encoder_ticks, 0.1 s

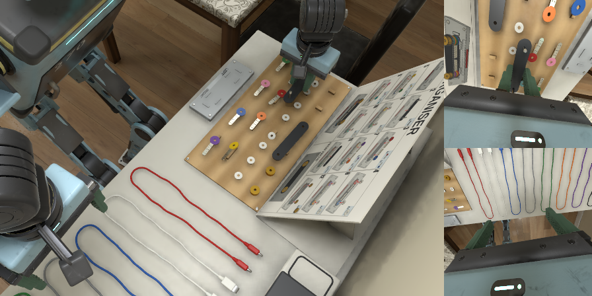R joints 147 64 -82 109 -68 114 -130, 425 -345 272, 0 1 -100, 0 -100 -1, 110. L joints 127 45 -97 103 92 -85 -37, 523 221 53, 1 0 -100, -100 8 -1, 23. Torso joints 338. Base. Camera 660 -363 813, -23 40 -89, 84 53 2
3719,2781,1118,3288,1276,3350,572,110,3490,2556,943,3217,3097,1076,1628,23,338,0,0,2048

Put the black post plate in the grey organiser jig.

3719,2781,1117,3289,1276,3350,572,110,3487,2567,952,3327,3093,1070,1727,15,338,0,0,2048
